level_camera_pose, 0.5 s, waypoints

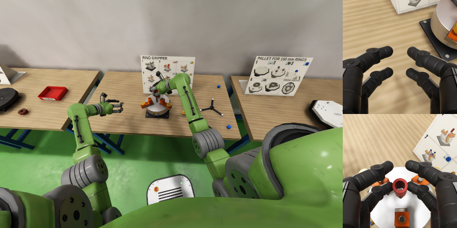R -110 531 553, -64 63 44, 56 0 83, 16, tips 18 -16 147, 18 16 146, -18 17 147, -18 -17 147. L -349 601 476, 33 64 69, 90 0 -43, 19, tips 18 18 147, 18 -18 147, -18 -18 147, -18 18 146. Base. Camera 743, 0 83 56, 100 0 0
R472633388436563544556500583016t500500500i500500500m500500500r500500500 L413650369533564569590500457019t500500500i500500500m500500500r500500500 B500500500

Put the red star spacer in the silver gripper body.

R473642388436563544556499583016t500499499m500483494r500516494 L413650369533564569590500457020 B500499500
